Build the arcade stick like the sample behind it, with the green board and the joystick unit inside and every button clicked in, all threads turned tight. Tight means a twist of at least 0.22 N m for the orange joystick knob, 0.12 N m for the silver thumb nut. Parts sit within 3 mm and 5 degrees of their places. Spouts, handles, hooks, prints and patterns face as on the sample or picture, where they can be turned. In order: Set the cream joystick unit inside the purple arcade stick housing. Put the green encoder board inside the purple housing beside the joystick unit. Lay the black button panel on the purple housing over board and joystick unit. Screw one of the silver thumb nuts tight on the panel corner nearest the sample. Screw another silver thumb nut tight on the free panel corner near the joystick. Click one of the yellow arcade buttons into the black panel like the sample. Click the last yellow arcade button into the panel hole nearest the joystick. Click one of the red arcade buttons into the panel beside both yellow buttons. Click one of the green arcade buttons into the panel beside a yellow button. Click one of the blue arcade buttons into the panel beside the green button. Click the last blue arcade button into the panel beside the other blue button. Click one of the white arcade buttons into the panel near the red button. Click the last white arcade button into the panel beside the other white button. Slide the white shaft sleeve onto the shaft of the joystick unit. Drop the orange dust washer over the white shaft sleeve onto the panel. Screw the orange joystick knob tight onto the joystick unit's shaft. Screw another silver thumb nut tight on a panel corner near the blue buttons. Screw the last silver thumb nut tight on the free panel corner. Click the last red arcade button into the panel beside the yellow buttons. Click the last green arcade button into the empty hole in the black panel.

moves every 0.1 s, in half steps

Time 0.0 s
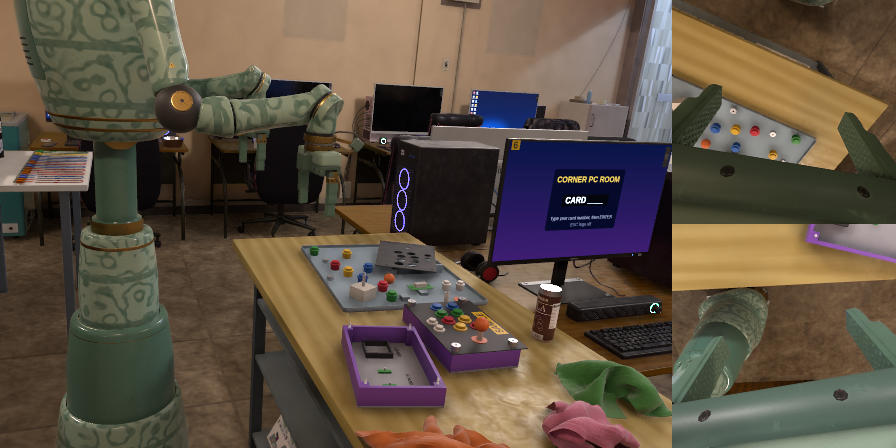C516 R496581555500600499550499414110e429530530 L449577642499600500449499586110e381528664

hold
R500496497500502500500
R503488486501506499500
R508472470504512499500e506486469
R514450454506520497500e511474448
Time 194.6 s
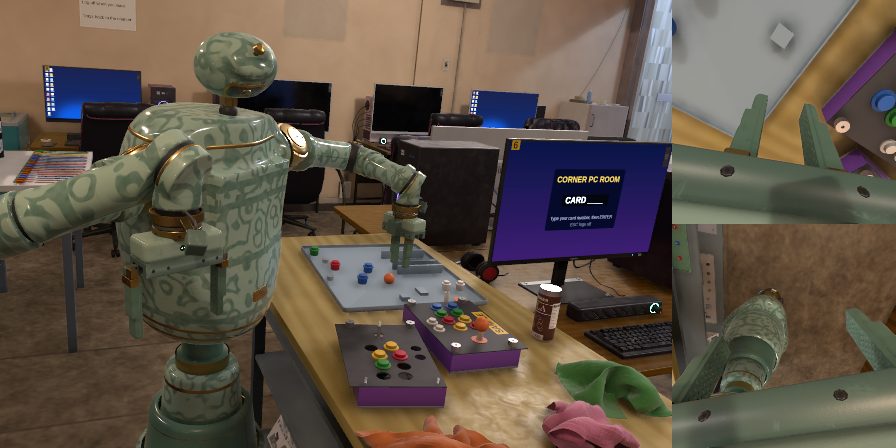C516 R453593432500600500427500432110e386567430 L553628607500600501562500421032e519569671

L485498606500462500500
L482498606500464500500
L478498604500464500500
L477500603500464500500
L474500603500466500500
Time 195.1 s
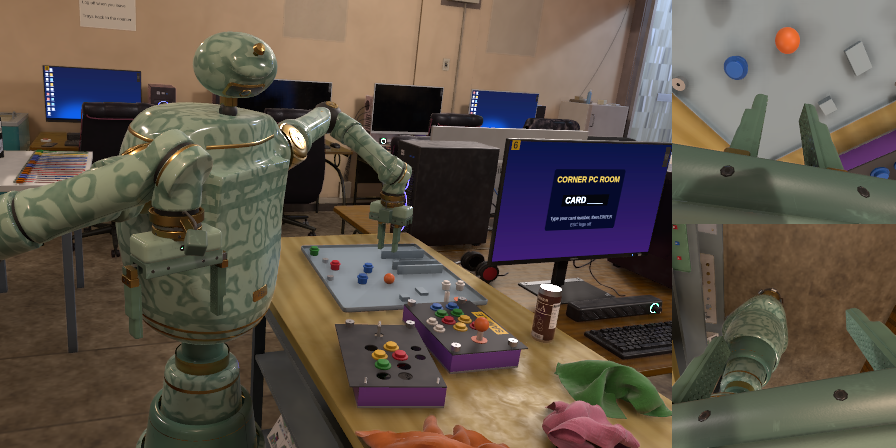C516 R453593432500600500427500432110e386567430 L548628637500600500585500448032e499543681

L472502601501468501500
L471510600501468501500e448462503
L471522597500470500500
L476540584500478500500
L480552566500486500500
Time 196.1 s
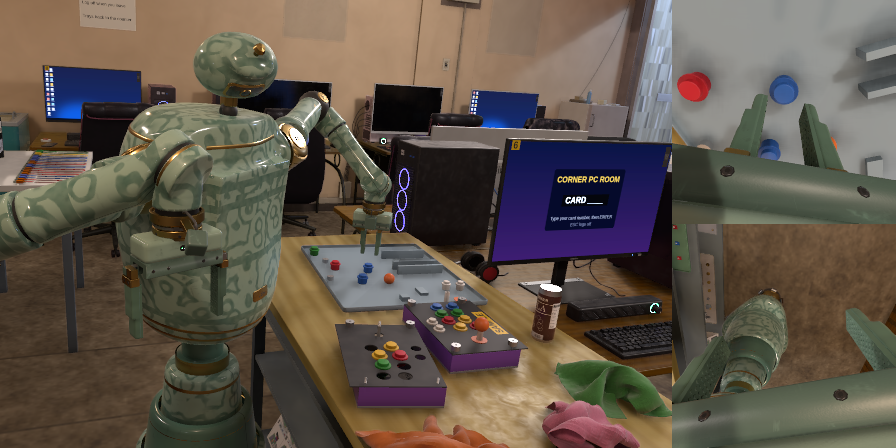C516 R453593432500600500427500432110e386567430 L538642668500600501597500476032e488536682

L500498500
L501502499
L500512500
L497524500
L497532500
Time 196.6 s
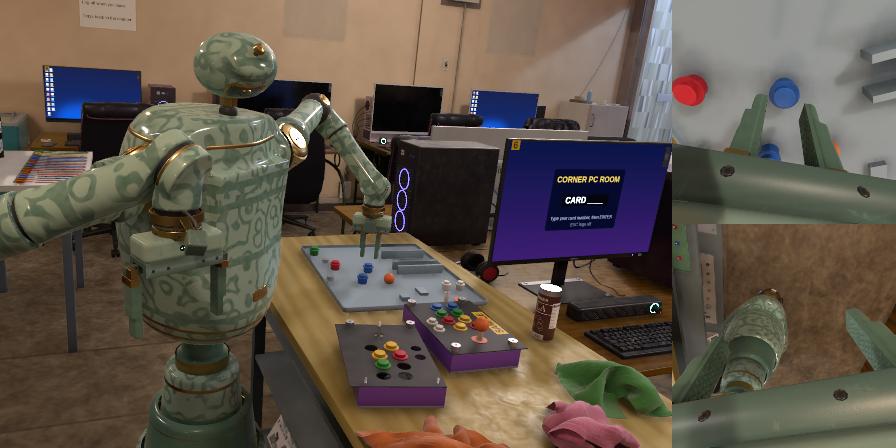C516 R453593432500600500427500432110e386567430 L538645668500600501597500476032e490538682

L500534500
L500528500
L500520500
L500510500
hold
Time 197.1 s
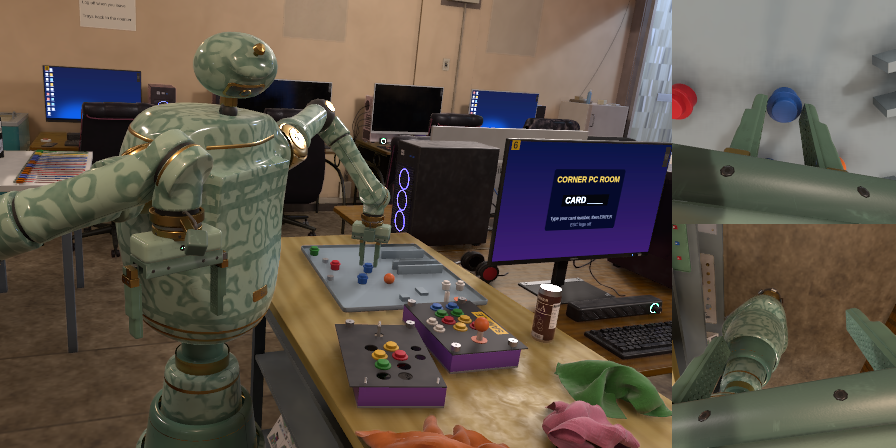C516 R453593432500600500427500432110e386567430 L538651668500600501597500476032e493542682

hold
L500498500500500500468
hold
L500500500
hold
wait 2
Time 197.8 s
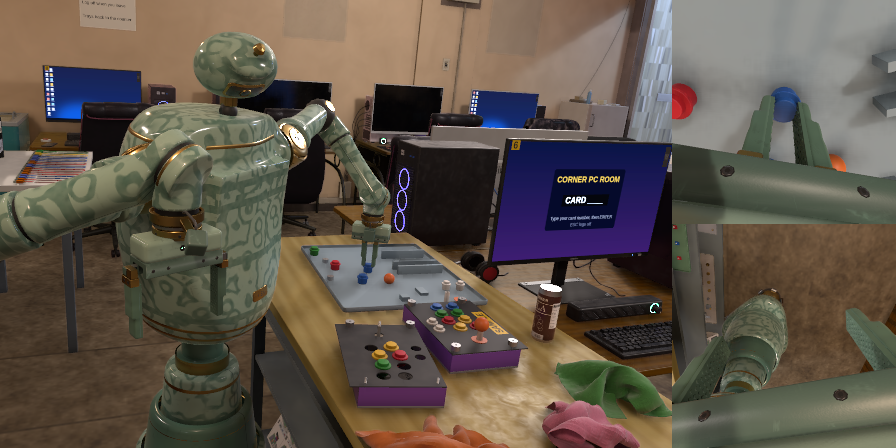C516 R453593432500600500427500432110e386567430 L538651668500600501597500476019e493542682

L499476501
L500448500
L500422494e460462499
L503408483e459460498
L512412461500508500500
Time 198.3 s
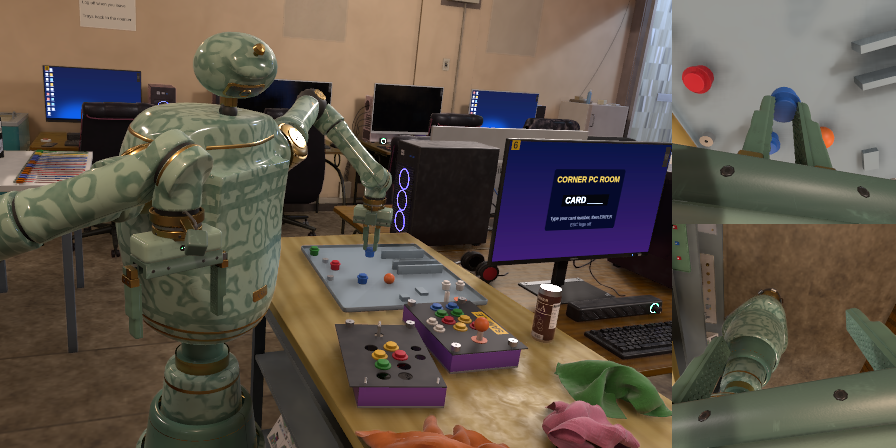C516 R453593432500600500427500432110e386567430 L538636666501600501597500476019e486534682

L520424437499518501500
L526448414499526501500
L530468402500532500500
L529486397500536500500
L528494396499538501500
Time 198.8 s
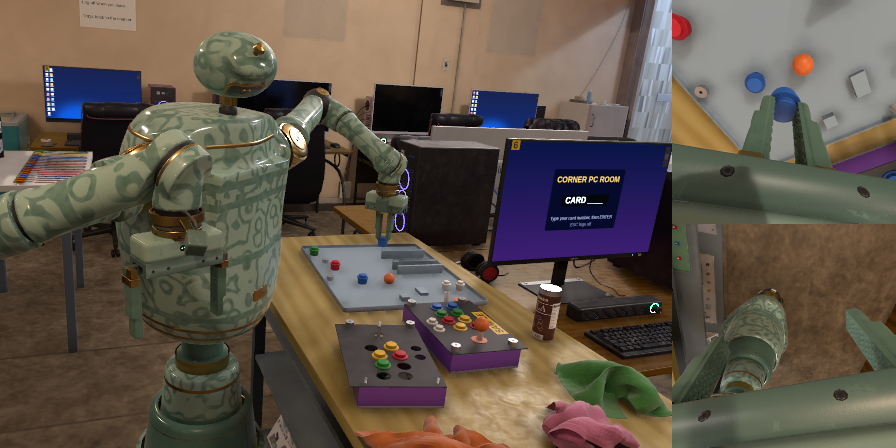C516 R453593432500600500427500432110e386567430 L546623643500600501588500452019e493536681

L528498393499540501500
L526500394499540499500
L523500394499540499500
L519500393500542500500
L516500393500544500500e579616435
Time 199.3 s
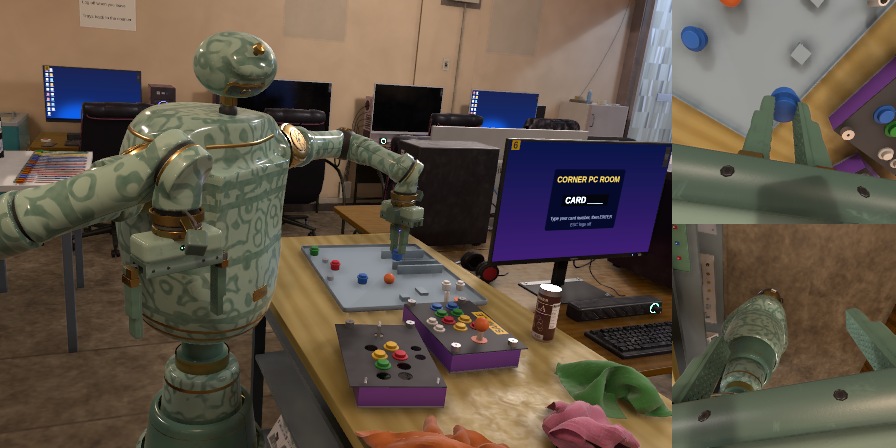C516 R453593432500600500427500432110e386567430 L553623614500600501563501422019e515565674

L514500393500544500500e577592421
L509500391499546499500
L504500391499546499500
L499500392500546500500
L497500392500546500500
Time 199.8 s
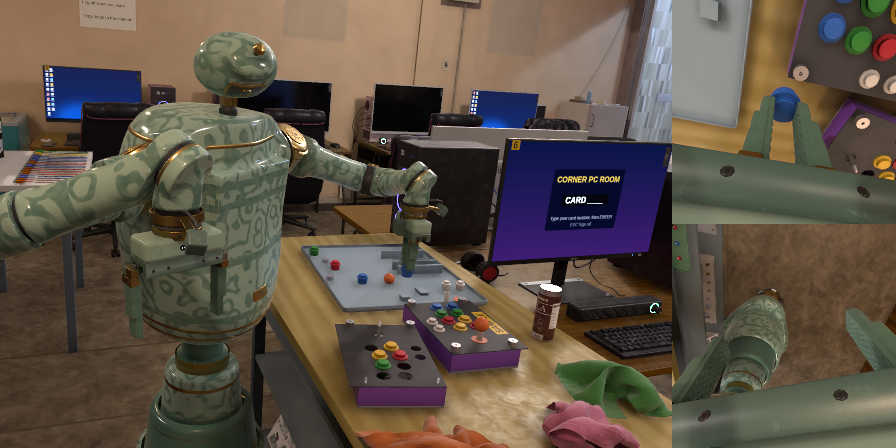C516 R453593432500600500427500432110e386567430 L555623583499600501523501403019e534583650

L494500392499544499500
L488500392499544499500e533526399
L484500394499544499500e525524396
L480500395499544499500
L477498395499544501500e516500401
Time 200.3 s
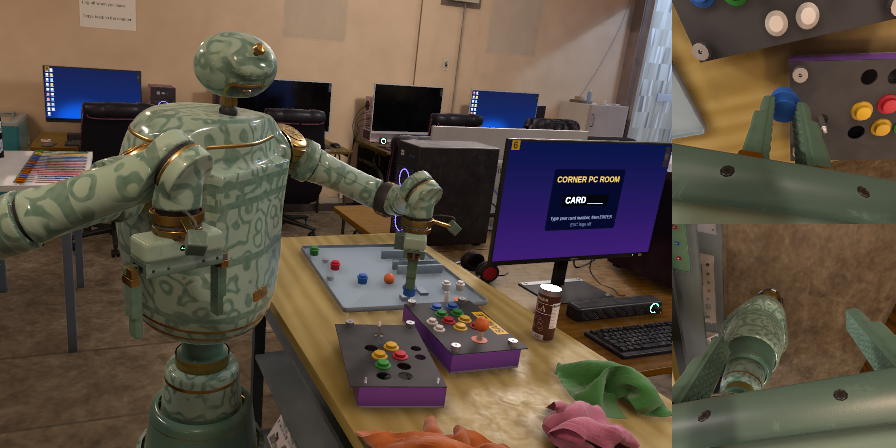C516 R453593432500600500427500432110e386567430 L552623553500600501481501402019e543589621

L475498396499542501500e509498403
L473500396497540500500e499504401
L468502397497540500500e495496402
L467502399499538499500
L465502397499536499500
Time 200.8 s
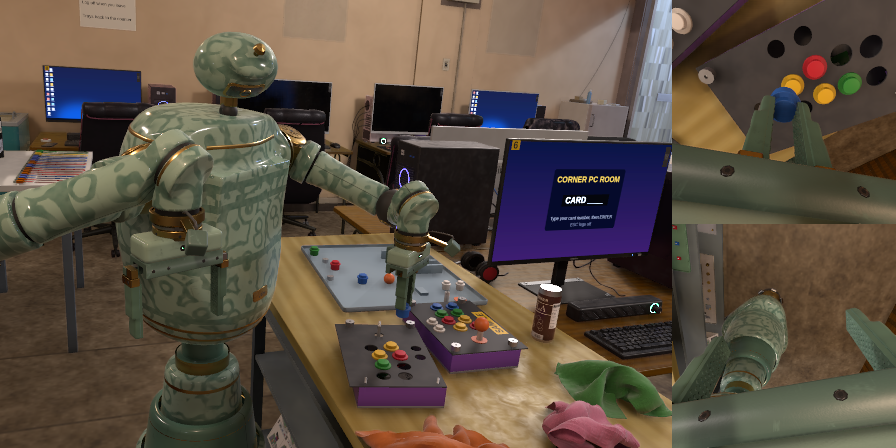C516 R453593432500600500427500432110e386567430 L545623524500600501444501417019e544587593

L464508399497534500500
L464516402497532500500
L467534413497522500500e441530415
L472548427497510500500
L484548457
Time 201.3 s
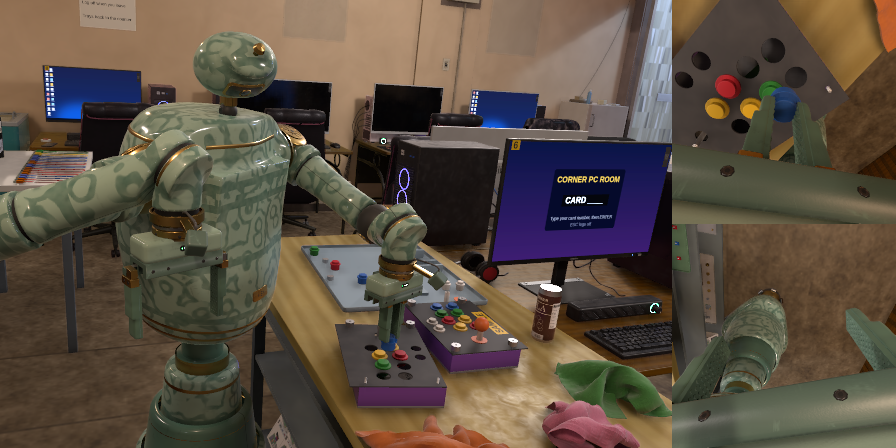C516 R453593432500600500427500432110e386567430 L536630499500600501426501433019e530592568

L495542486
L501524501
L501508504
hold
hold
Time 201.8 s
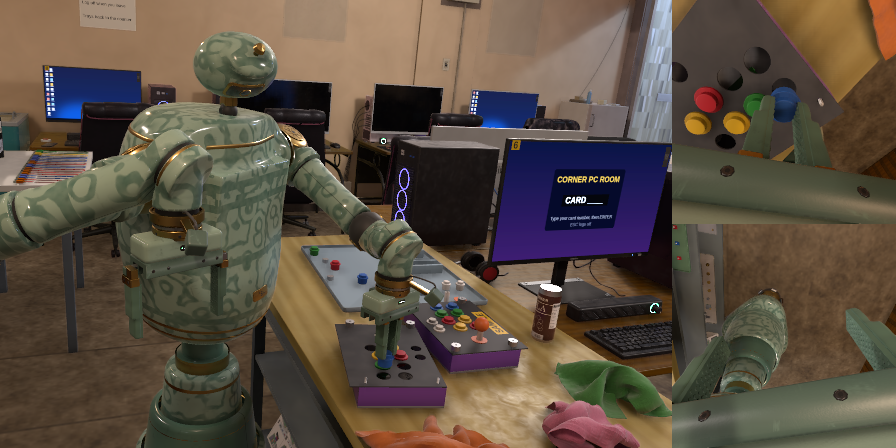C516 R453593432500600500427500432110e386567430 L535636497500600500426500433019e527595567

L500514500
L500528500
L500528500
L499522501
L499520501
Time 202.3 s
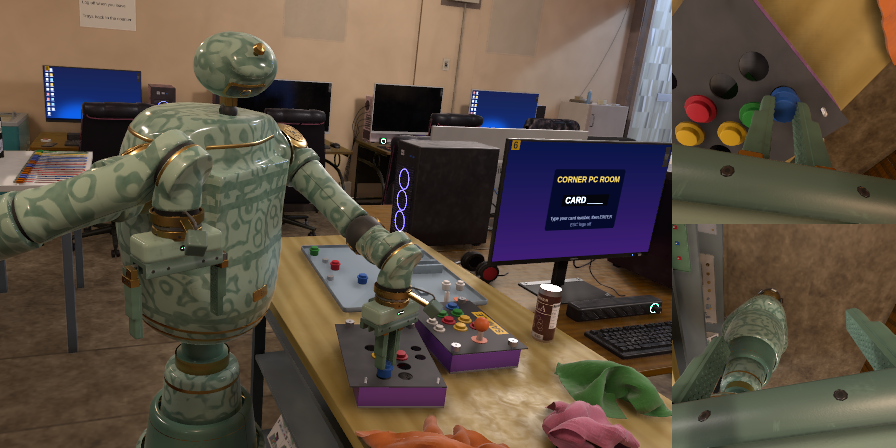C516 R453593432500600500427500432110e386567430 L535641497500600500426500433019e526598567

L501522501
L500524500
L500522500
L499522501
L500528500
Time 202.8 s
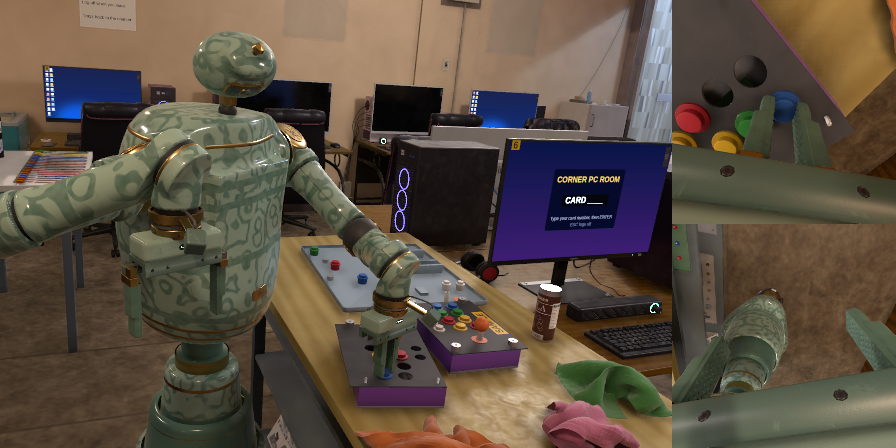C516 R453593432500600500427500432110e386567430 L535645497501600500426500433019e524599567

L500530500
hold
hold
L500512500
L501498501
